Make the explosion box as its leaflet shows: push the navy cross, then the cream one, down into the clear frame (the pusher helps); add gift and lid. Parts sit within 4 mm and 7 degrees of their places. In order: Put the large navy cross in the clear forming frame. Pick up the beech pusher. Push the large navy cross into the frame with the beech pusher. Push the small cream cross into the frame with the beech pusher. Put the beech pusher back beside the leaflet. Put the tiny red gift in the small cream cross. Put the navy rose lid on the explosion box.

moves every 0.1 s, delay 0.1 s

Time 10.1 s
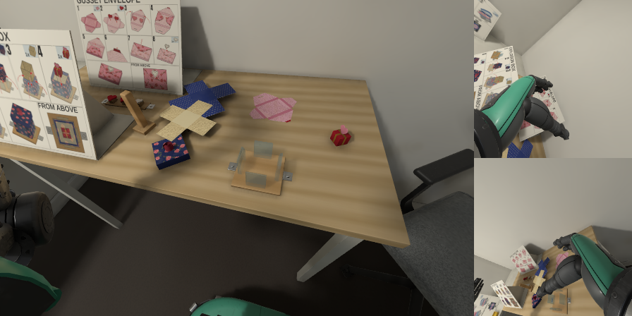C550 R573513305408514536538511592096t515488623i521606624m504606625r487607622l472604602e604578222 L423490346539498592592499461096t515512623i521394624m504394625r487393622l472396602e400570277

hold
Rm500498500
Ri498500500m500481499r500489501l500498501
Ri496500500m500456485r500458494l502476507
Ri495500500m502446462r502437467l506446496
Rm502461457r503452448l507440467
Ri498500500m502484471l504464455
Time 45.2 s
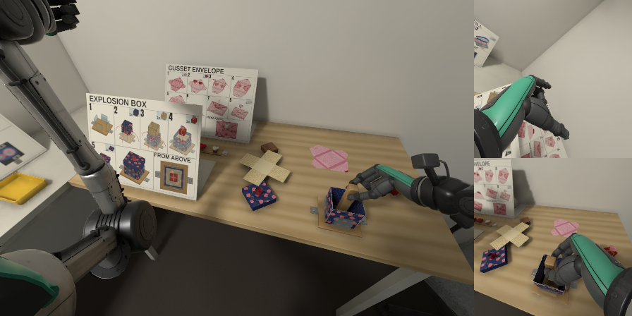C542 R569599328441580514527503596009t516528624i516559625m506545563r490542556l478541551e620562217 L430499361540501592592499460070t515511623i515396624m506456574r490460566l479462560e442582293

R502446499 L539529495490503505500e496511488
R510446496500497500500 L546534494489503505500e497511487
R518454494500495500500 L549537495488503506500e495510489
R524471493500494500500 L549538497488503507500e500509490
R524488493500494500500 L548540498489503507500e506508491
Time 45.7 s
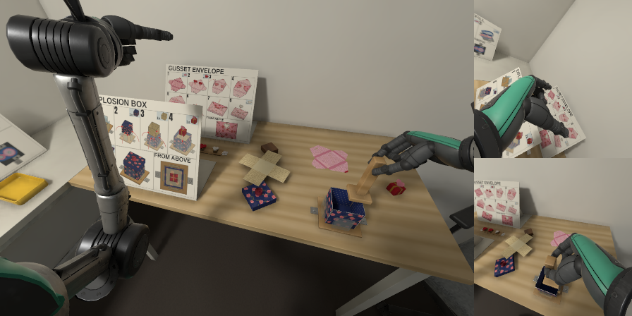C542 R576574327441580511522503598009t515528624i516559625m506545563r490542556l478541551e623552217 L456520358542524587590499456067t515509624i515398625m506456574r490460566l479462560e439589285

R515497496500496500500 L548540498489502507500e509508492
L548540499489502507500e511506493
L548540500489502508500e506502497
R500500500 L546542500490502508500e500499502
L543544500490502508500e504501500
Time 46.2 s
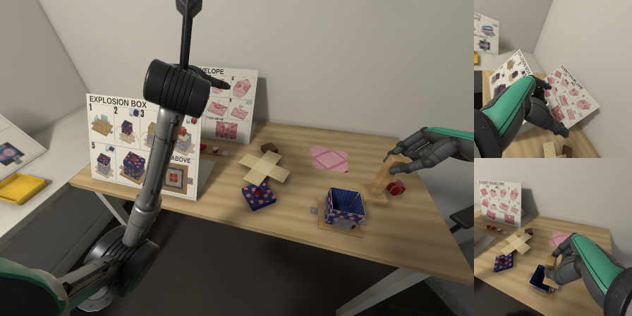C542 R580573326440580509519503598009t515528624i516559625m506545563r490542556l478541551e623551216 L479541358541544580589502454067t515509624i515398625m506456574r490460566l479462560e443592283

L541547501489502508500e512503496
L537550502488502507500e514504494
L532553502488503507500e512505492
L527555502487503507500e510505492
L522557503487503507500
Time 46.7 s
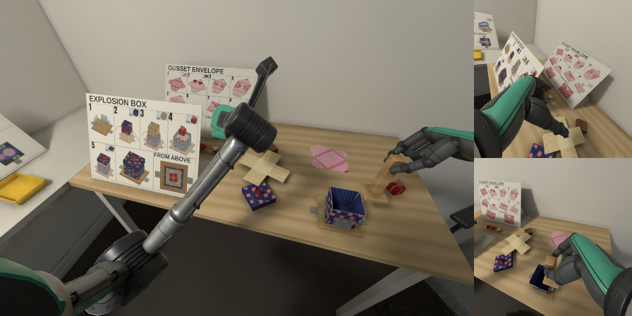C542 R580573325440580509519503598009t515528624i516559625m506545563r490542556l478541551e623551216 L499569358535565567587504450067t515509624i515398625m506456574r490460566l479462560e447593281

L516559504486503507500
L513559504486503507500
L510557503487503506500e504502495
L507553503488502505500e503501498
L504540502491502504500
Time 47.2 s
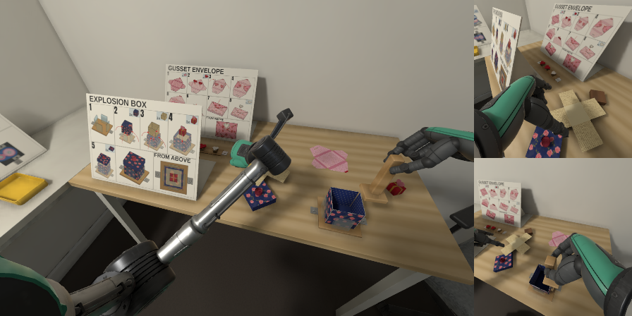C542 R580573326440580509519503598009t515528624i516559625m506545563r490542556l478541551e623551216 L507602360529584546584501445067t515509624i515398625m506456574r490460566l479462560e452595276

Rt502517495i502485495r500501500 L504527501493502503500
L502514501
hold
hold
hold
hold
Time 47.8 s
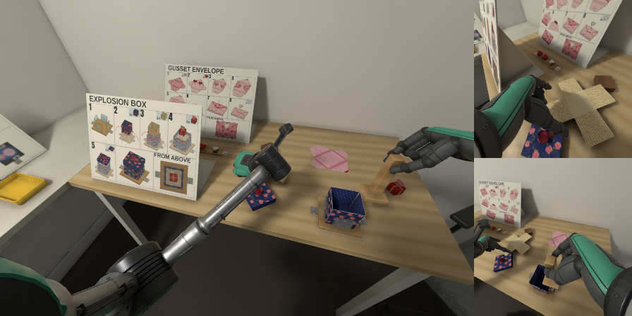C542 R580573326440580509519503598009t516528624i515560626m506545563r490543556l478541551e623551216 L508612360527588539583500444067t515509624i515398625m506456574r490460566l479462560e453596276

L502507503
L504515507500499500500
L505521507
L504523505e498498504
L501522502e492497507
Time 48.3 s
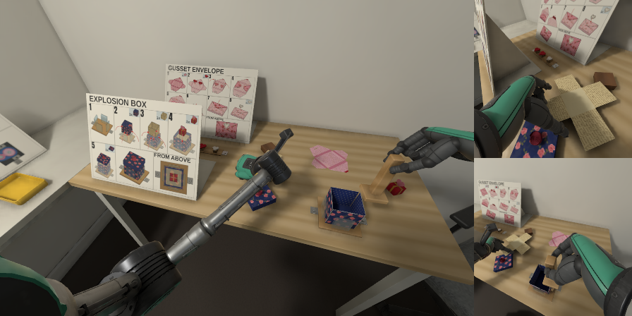C542 R580573325440580509519503598009t516528624i515560626m506545563r490543556l478541551e623551216 L510619362526588539583500444067t515509624i515398625m506456574r490460566l479462560e455595276

L499516501e494498504
L499509500
L500503500
L500500500
hold
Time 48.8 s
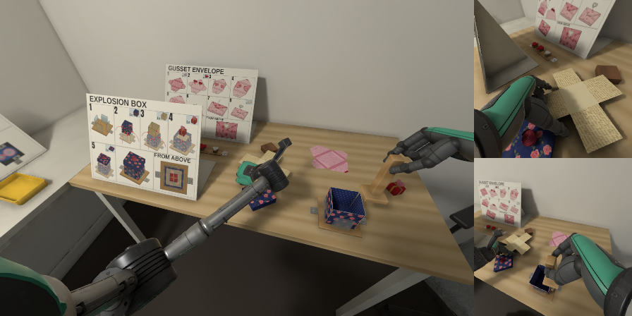C542 R580573326440580509519503598009t516528624i515560626m506545563r490543556l478541551e623551216 L510626363526588539583500444067t515509624i515398625m506456574r490460566l479462560e452595278

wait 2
Lt500494500i500505500
Lt500489500i500511500
Lt500488500i500510500
Lt500489500i500506499
Lt500487500i500507499
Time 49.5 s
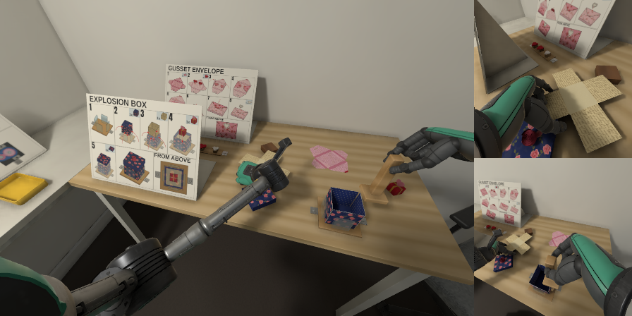C542 R580573326440580509519503598009t516528624i515560626m506545563r490543556l478541551e623551216 L510625363526588539583500444049t515497624i515410626m506456574r490460566l479462560e453595278

Lt500494500i500511500
Lt500496500i500504500
Lt500501500
Lt500496500i500504500m500500499r500500499l500499498
Lt499500500i500502500m500501500r500499500l500499499
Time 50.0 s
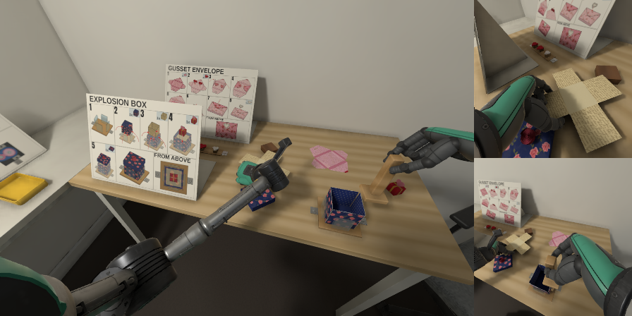C542 R580573326440580509519503598009t516528624i515560626m506545563r490543556l478541551e623551216 L510625363526588539583500444037t515489624i515417626m506456574r490460566l479461560e453595278

Lt500499500
Lt500494499i500506499m500500498r500500498l501500499
Lm500500497r500500497l501500497
Lt500494500m500500497r500500497
Lt500496500i500503500m500500497r500500497l500500498
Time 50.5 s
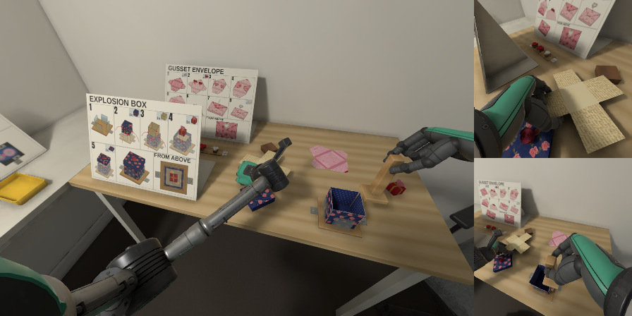C542 R580573326440580509519503598009t516528624i515560626m506545563r490543556l478541551e623551216 L510625363526588539583500444029t515484624i515424625m506457572r490460564l479461557e453595278

Lt500497500m500500497l500499498
Lt500498500i500502500r500499498
R504497498 L500493500t500499500i501501500m500499500r500499500l501500500
R513494496 L500482500m500500502r500500501l500501501
R525489493500501500500 L504471501500502500500t500499500i500501500r500500502l500501502
R535485490500502500500 L512464503500506500500m500500502
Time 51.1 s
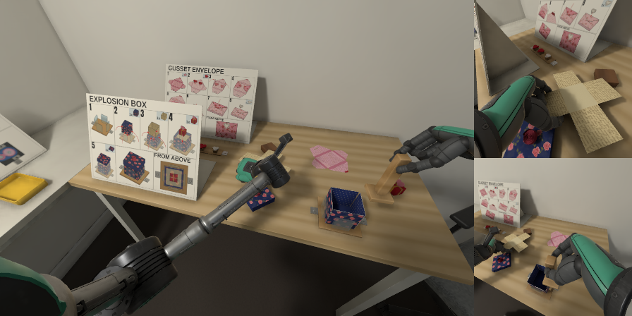C542 R584571324440580509519503598009t516528624i515560626m506545563r490543556l478541551e624549214 L510620363527588539583500444029t515484624i516423625m506456570r490459562l479460556e453594278

R541482488500503500500 L523467505500512500500t499500500
R542482488 L535479509501519500500i500501500m500500501r500500501l500500501e507487516
R536484490500502500500 L542486508501524500500m500500501e502483521
R527488493 L543484503500525500500t501499500r500500501e503484519
R516492495 L542476494499525500500e506487514
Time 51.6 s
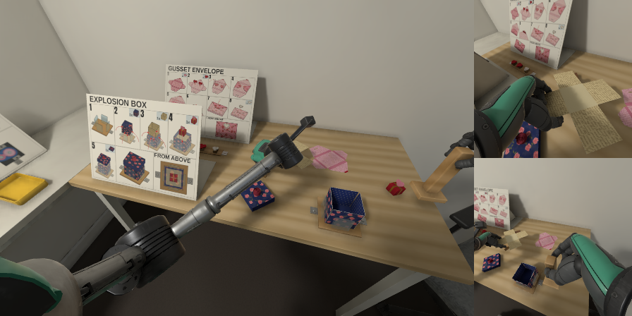C542 R604563319441580512523502597009t516528624i515560626m506545563r490543556l478541551e625540207 L527607366536588529561501421030t514484624i515422625m506456572r490459564l478461558e456588286

R507496497 L541468485499525499500e508489510
L538464478500525499500e504486512
L535467472500525499500t500499500l501500501e500485514
R499500500 L529478467499525499500e497491509
L523491463499525499500
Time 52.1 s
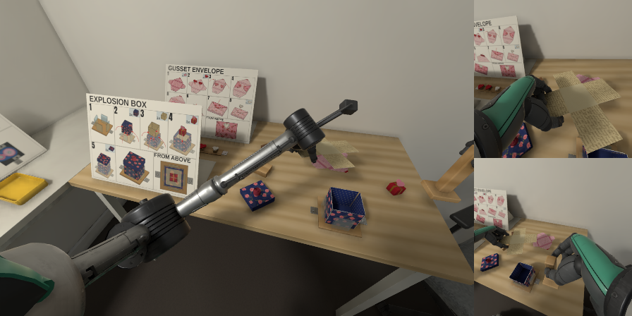C542 R607561318441580512523503597009t516528624i515560626m506545563r490543556l478541551e625538206 L549591355546588509520500402030t515484624i515422625m506456572r490459564l479461558e458580293

L516504461500524499500m500500501
L510516459500522500500
L505520463500519500500
L502518472500514499500
L501512483500509499500
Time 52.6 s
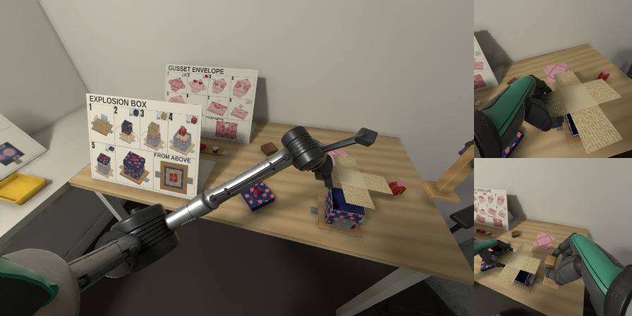C542 R607561318441580512523503597009t516528624i515560626m506545563r490543556l478541551e625539206 L556596334546588490480500402030t515485624i515422625m506456573r490459564l479461559e453584290

L500505493500504500500
hold
hold
hold
L500508499501499497500
L501518499503499495500
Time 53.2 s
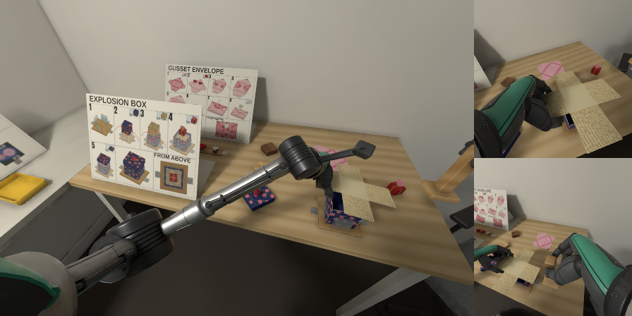C542 R607561318441580512523503597009t516528624i515560626m506545563r490543556l478541551e625539206 L556598331545588488474500403030t515485624i515422625m506456573r490459564l479461559e451586289

L501523498504499496500e490509490
Rt501516496i503483494 L500524498503499497500e491508491
L500521499501499498500e494507492
L500516500e497505495
L500508500
